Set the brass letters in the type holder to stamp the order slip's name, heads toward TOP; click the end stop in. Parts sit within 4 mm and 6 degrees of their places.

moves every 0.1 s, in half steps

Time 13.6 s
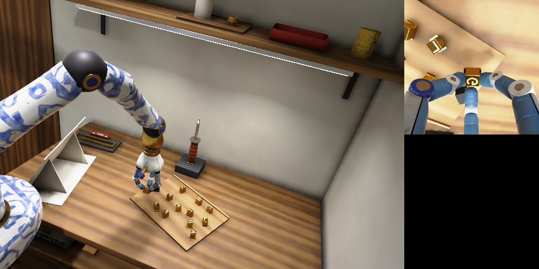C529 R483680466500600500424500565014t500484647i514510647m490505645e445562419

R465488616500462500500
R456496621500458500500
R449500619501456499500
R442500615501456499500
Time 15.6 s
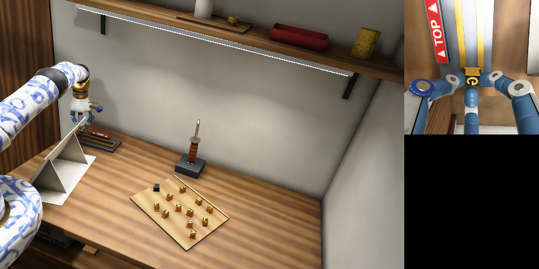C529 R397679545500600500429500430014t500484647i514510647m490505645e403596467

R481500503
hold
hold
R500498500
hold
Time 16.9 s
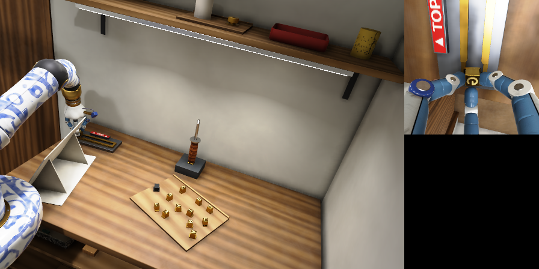C529 R394685546503599515434513426014t500484647i514510647m490505645e405588464

R499504493
R499502496493500501500
R500502500484500504500
R501504504480500505500
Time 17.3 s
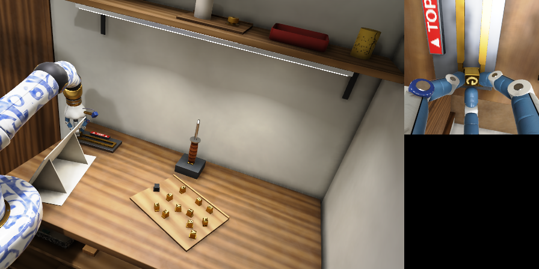C529 R394686545502600508434507426014t500483647i514509647m490505645e405591465

R503506506480500505500t500504498i498495498
R500504506487500504500t500501499i499499499
R500500503t500499500i501500500
Rt500499500i501501500m499501500
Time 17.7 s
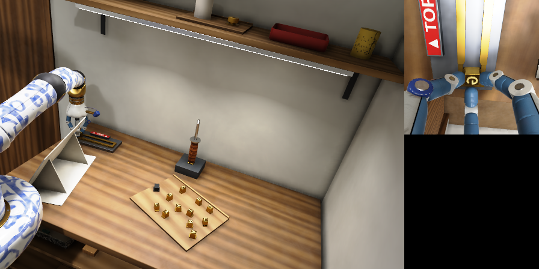C529 R394687546500600501434500425016t500482647i515510648m490505645e401601468

R503498500499500499500t500498500i502501500m498501500
R507500499499502499500t500498500i502501500m497502500
R513498496500504500500t500495500i505502500m494504501
R519496494501504501500t500494499i505502499m492505501
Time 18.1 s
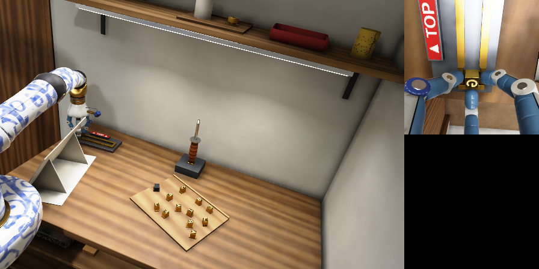C529 R396686545500600500432500426024t500478647i519512647m485508645e402601468

R522496494500504500500m493504501
R522498494m495503501
R524498494500502500500i501500500m497502501
R529498493
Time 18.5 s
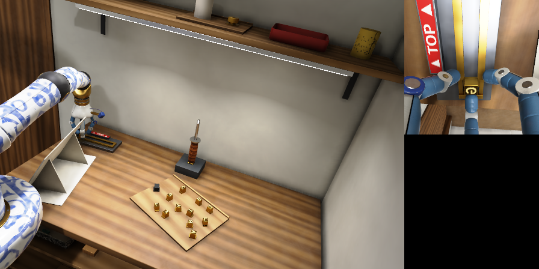C529 R400686544500600500431500428033t500475646i521513647m479512646e405599467

R529498493
R533500492
R537500490
R546500488
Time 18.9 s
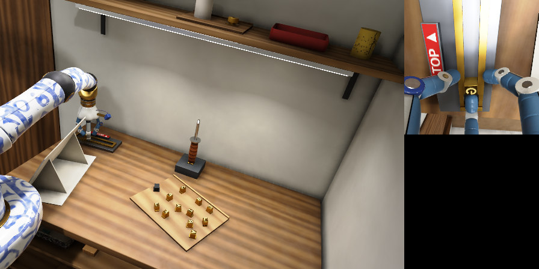C529 R408686542500600500431500428034t500475646i522513647m478512646e409597465

R554500485
R566498483
R576498482
R580500481
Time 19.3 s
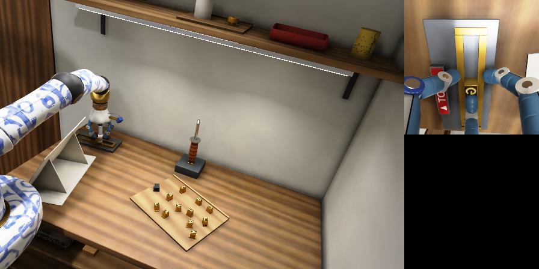C529 R422686539500600500431500428034t500475646i522513647m478512646e417596463

R574500481
R559500484
R540500490
R524500494
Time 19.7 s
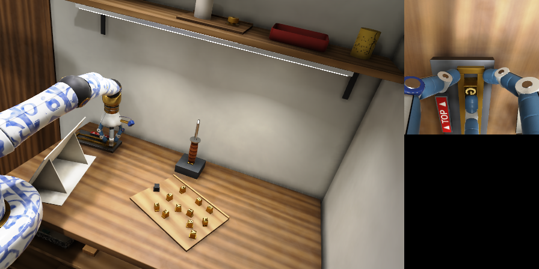C529 R433686536499600500431500428034t500475646i522513647m478512646e423596460

R516498496
R511498498
R507500499
hold
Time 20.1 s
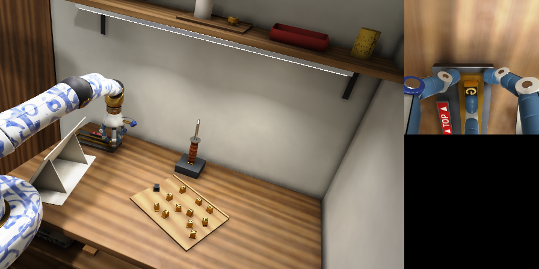C529 R435686536500600500431500428034t500475646i522513647m478513646e424597460

R501500499
R501498499
hold
hold
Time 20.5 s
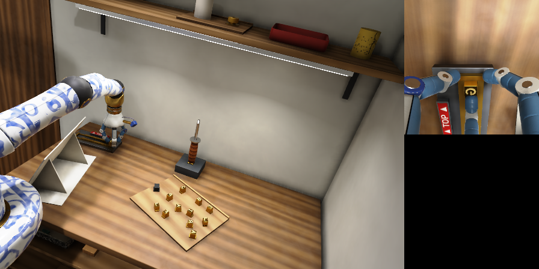C529 R435686536500600500431500428034t500475646i522513647m478513647e424597459

R500500500
R500498500t500502500i498499500
R500492500i497498499m503498499
R500484500t500502499i496497498m505497498
R503478494500502500500t500502499i496497498
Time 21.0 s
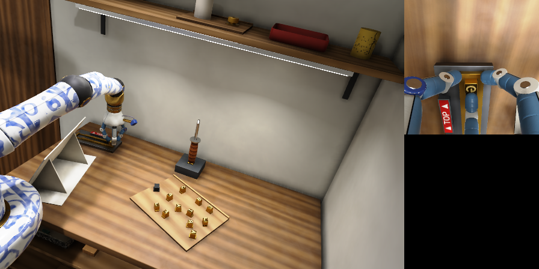C529 R435684536500600500431500428028t500477646i518510645m481511645e424596459

R509478489500504500500t500502499
R524484476500510500500e526476479
R540490458500518500500t500499501i503502502m498501502
R561494436500528500500t500499501i500501501m500500501
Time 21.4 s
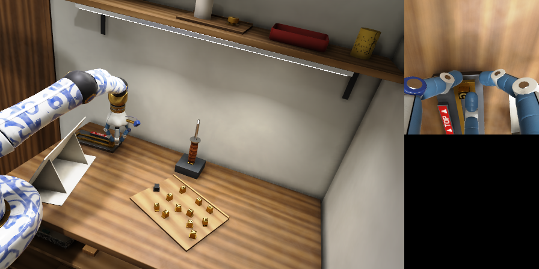C529 R441681529500600501424500435027t500477646i518510646m481511646e429590455

R573496423499536501500t500501500i498499500m502499500
R583498413499540501500t500500501i502501501m499501501
R589498408499540501500m498501501
R589498405499542501500
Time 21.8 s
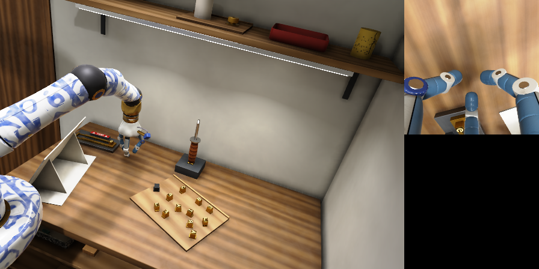C529 R459681511500600501409500459028t500477647i519511647m481511647e439580443

R588500406497542500500
R586500408499542499500
R588500409500540500500
R586500408499540501500
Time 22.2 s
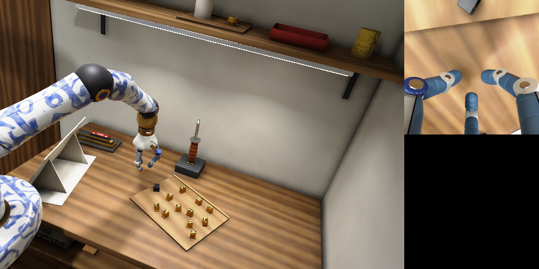C529 R477681492500600501401500488029t500477647i520511647m481511647e446574431

R588500406499540501500
R588500409500542500500
R588500409500542500500
R586500410499540501500
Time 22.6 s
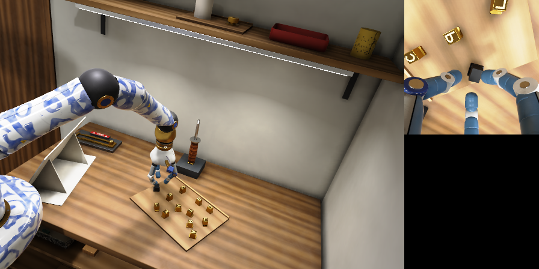C529 R495681473500600501402499518029t500477647i520511647m481511647e452573420

R585504409497540500500
R576510420499536499500
R561516436499528499500
R542512457500520500500
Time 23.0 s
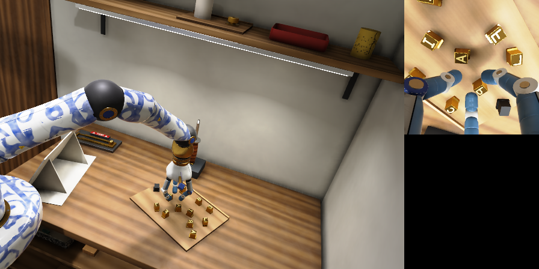C529 R510683457499600500409500541029t500477647i520511647m481511647e457576413

R525508471500512500500
R512502486
R503500494499502499500
hold
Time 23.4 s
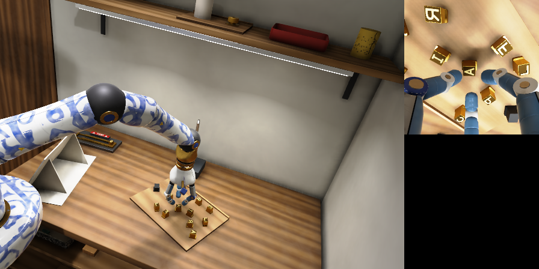C529 R512684455500600500410500544029t500477647i520511647m481511647e459578411

hold
R504504499500502500500
R507508496500504500500
R506516497500504500500
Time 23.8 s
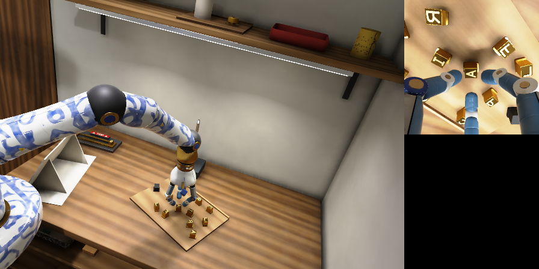C529 R513685454500600500411500546029t500477647i520511647m481511647e459578411

R501520499
R500518500
R500512500t500504500i497498500m503499500
R500506500t500506500i495497500m505497500
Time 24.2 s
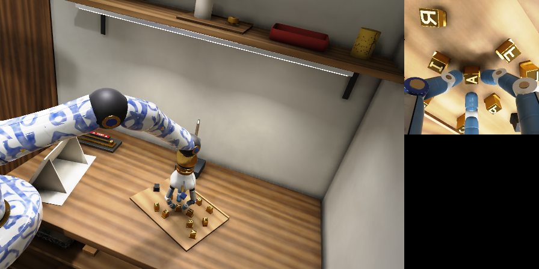C529 R513688454500600500411500546026t500479647i519511647m482511647e460581412

R500504500t500506500
Rt500506500i495497500m505497500
Rt500501500i499500500m505497500
Rt500504498i495497497m503498498
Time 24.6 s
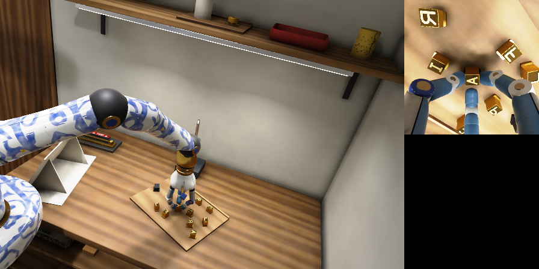C529 R513689454500600500411500546017t500483648i516510648m488507647e460581412

Ri495496497m503499498
Rt500506498i494495497m503498498
R500490500m502499499
R499480501i495494498
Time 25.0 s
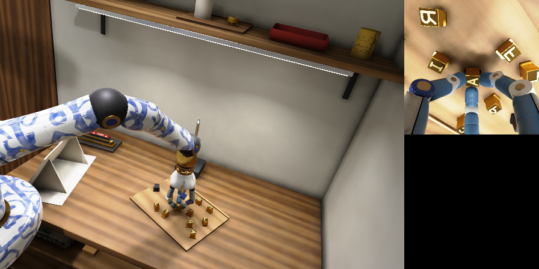C529 R513688454500600500411500546013t500484647i514510647m491506645e460581412

R499470501
R498466504
R489468518500494500500
R477474540500490500500
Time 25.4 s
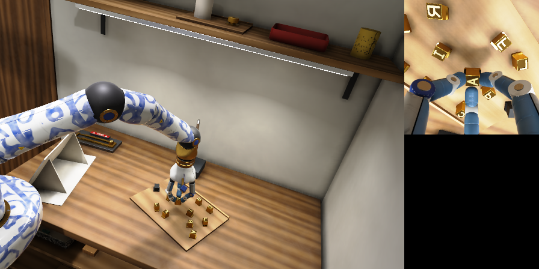C529 R512681457500600500410500544013t500484647i514510647m491505645e458577412

R460478566500482500500
R445482585500476500500
R433490599500472500500
R424496607501470501500
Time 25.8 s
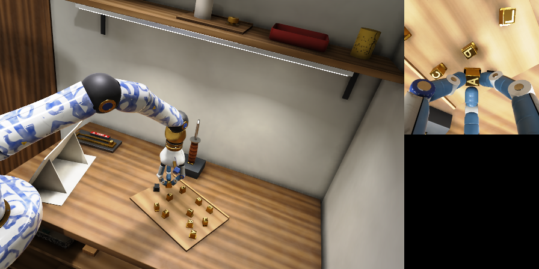C529 R500678475500600500404500528013t500484647i514510647m491505645e454575420

R419498607501468501500
R416498604500468500500
R412500599500468500500
R409500596500468500500
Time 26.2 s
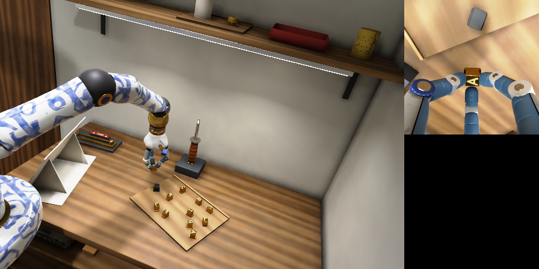C529 R482678497500600500400500505013t500484647i514510647m491505645e447578432

R404498591500468500500
R403498586503468500500i496493497
R400498583503468500500
R397498580500468500500
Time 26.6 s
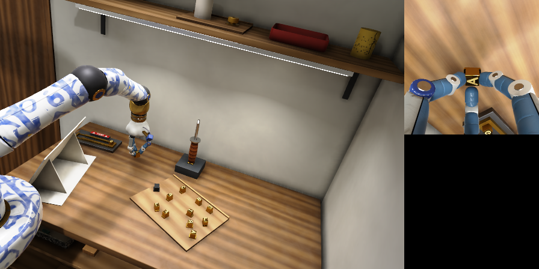C529 R461678515500600500402500481013t500484647i515510647m491505645e439581443

R392500574500468500500
R391500570503468500500
R389498566503468500500
R384498563500468500500
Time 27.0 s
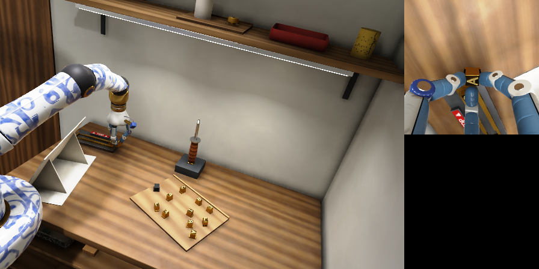C529 R438678529500600500409500459013t500484647i515510647m491505645e428584453

R380498561500468500500
R377500555500468500500
R375500550501468501500
R375502547501470501500
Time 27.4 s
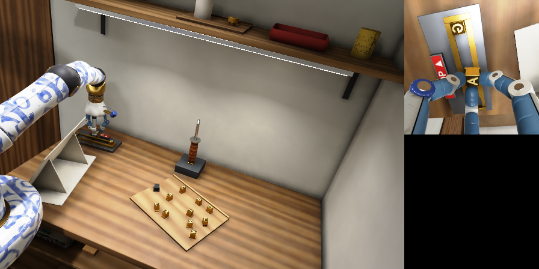C529 R412678540499600500421499439013t500484647i515510647m491505645e414590462

R391502538501474499500
R405504530501478499500
R434504520501484501500
R461502511501490501500
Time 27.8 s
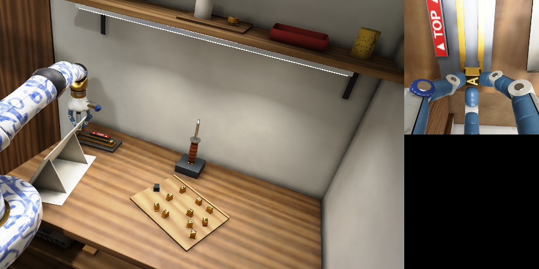C529 R395679546500600500430500429013t500484647i515510647m491505645e402597467

R483500505
R493498501
hold
hold
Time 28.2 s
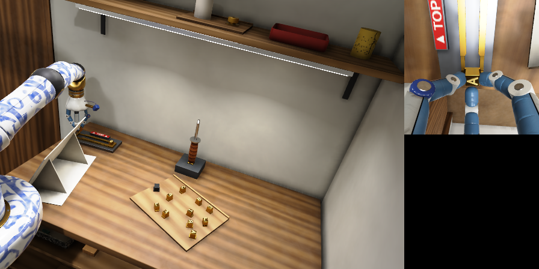C529 R393679546500600500431500428013t500484647i515510647m491505645e401597467

R503510500507498499500
R504522499516498496500
R504524496520498495500
R500520494519498497500
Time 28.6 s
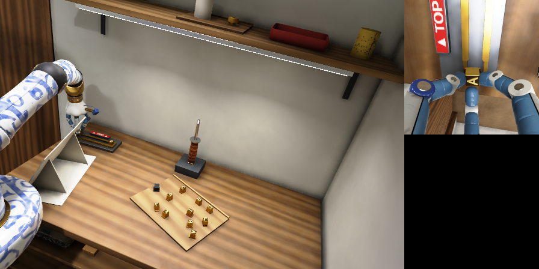C529 R394683546502599511432509427013t500484647i515510647m491505645e404591465

R497516494513500496500
R499512496507500499500
R497506494
R499502493
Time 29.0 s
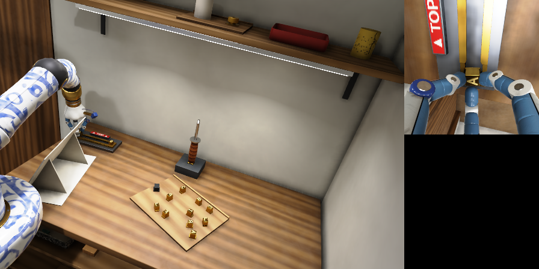C529 R394686545503599515432513428013t500484647i515510647m491505645e405588464

R500502494493500501500
R503502500484500504500
R503504506480500505500
R501504507480500505500t500504498i497495498
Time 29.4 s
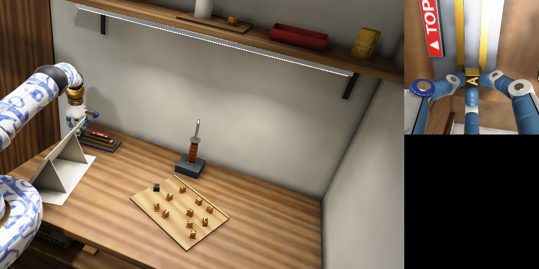C529 R394686545500600505432504427013t500484647i515510647m491505645e404594466

R500502506484500504500t500501499i499498499
Rt500499500i501500500m499500500
Rt500499500i501501500m499501500
Rt500498500i501501500m498501500
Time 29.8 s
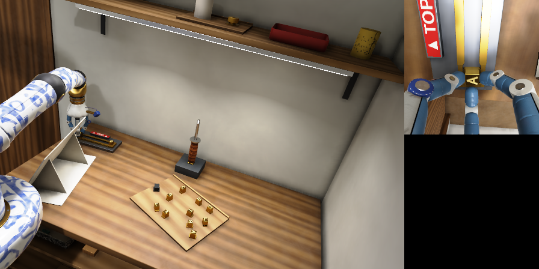C529 R394686546499600500432499427016t500482648i516511648m490506644e401601468

R507498499t500498500i502501500m497502500
R513498496501502499500t500494500i505502500m494503501
R519498494t500493499i505502499m491505501
R520498492500502500500t500495499m492505501
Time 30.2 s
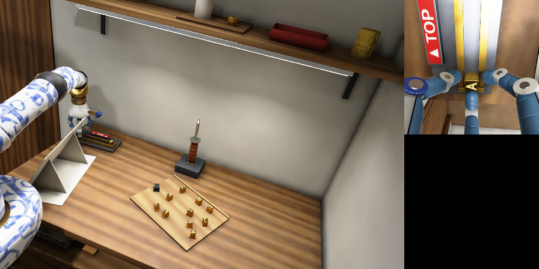C529 R397686545500600501432500427029t500475647i520512647m483510645e403599467

R523496495m494503501
R524498494m497502501
R526498493
R529500493
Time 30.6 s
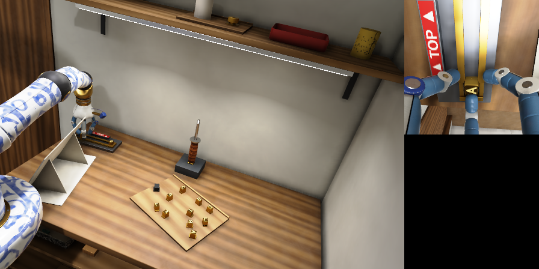C529 R402686544499600501431500427034t500474647i521513647m479512646e406598466

R533500492t500501500
R537500490
R546498488
R556498487
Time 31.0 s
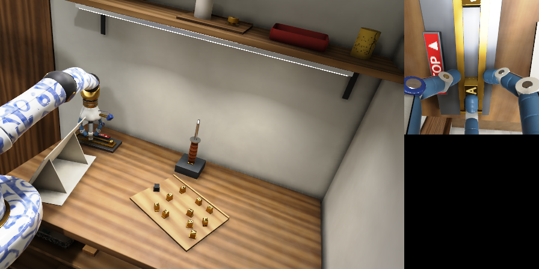C529 R410686542499600500431500427033t500475647i521513647m479512646e411597465

R567500485
R573500482
R567500482
R559500484
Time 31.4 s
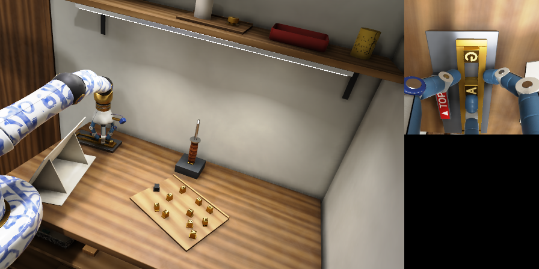C529 R424686538499600501431500427033t500475647i522513647m479512646e418596462

R543500488499500499500
R529500493
R519500497
R513500496
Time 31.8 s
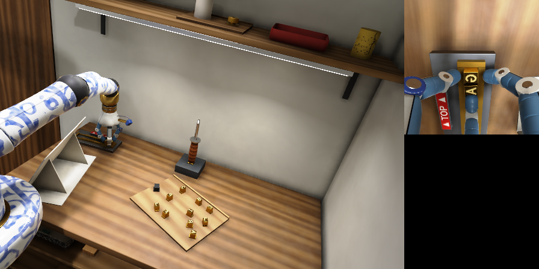C529 R430686537500600500431500427033t500475647i522513647m479512646e421596461

R509498498
R504498499
R503500500
hold
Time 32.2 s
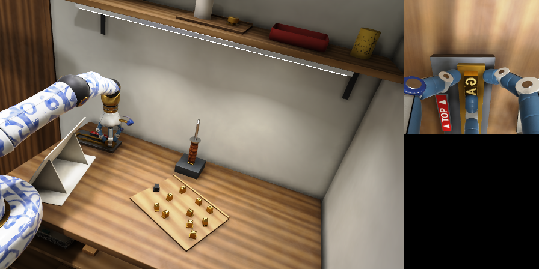C529 R431686537500600500431500428034t500475647i522513647m478513647e422596460

hold
hold
R500490500t500502499i498498499m502499499
R501482499t500503499i496497498m504497498
R504476496500504500500t500503499
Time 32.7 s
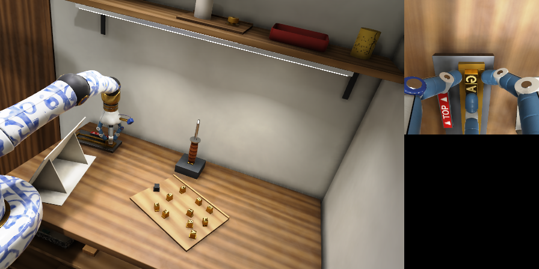C529 R431684537500600500431500428028t500477646i519511645m480511645e422595460

R512478489500508500500m503498499
R531482477500518503500e529478476
R554488461501530504500t500499501i502501502m498501502
R579492444503546506500t500501500i499499500m501500500
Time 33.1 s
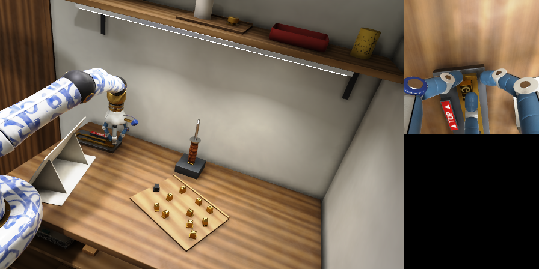C529 R440681531498600501420499440027t500478646i519511646m481511646e427590456

R597494431503558506500
R608496420503566506500t500499501i501501501m499501501
R614498417503570506500
R616498416504570504500
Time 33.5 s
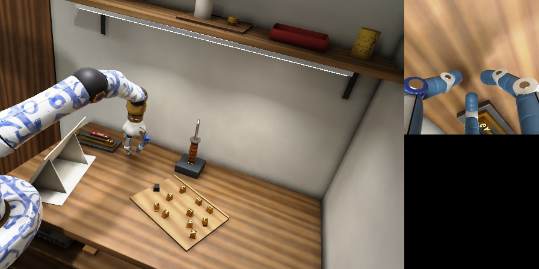C529 R462680515496600505401497484029t500477647i519511646m481511647e439582444

R614500417504568504500
R614500415506570503500
R613500416506568503500
R611498417507568502500
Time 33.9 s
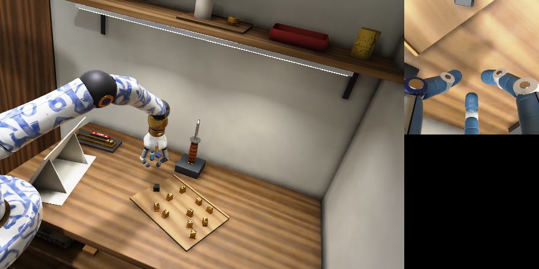C529 R486680497498599511406494533029t500477647i520511647m480511647e448578432

R614500417507568502500
R614500417506568500500
R613500419506568497500
R611500417506570497500
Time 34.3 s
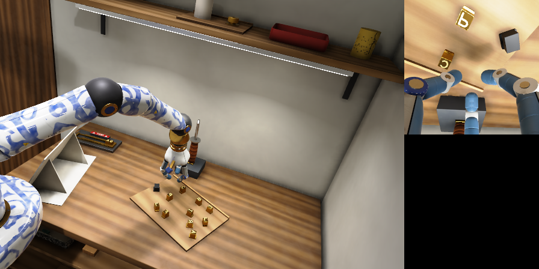C529 R510680481505599515433492574029t500477647i520511647m480512647e455579422

R608502420506568497500
R598510429504560496500
R579518444504548496500
R556514460502534496500
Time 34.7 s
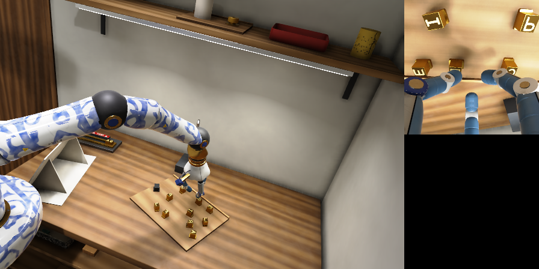C529 R529683467512598515468489594029t500477647i520511647m480511647e459584417

R534508475500520497500
R515502489500510497500
hold
hold
